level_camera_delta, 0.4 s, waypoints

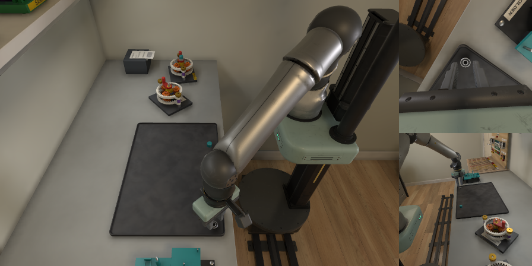R 42 623 298, 0 100 0, -76 0 -65, 27. Base. Camera 662, 0 71 71, 100 -1 0

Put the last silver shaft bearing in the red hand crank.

R500521500 B500500500
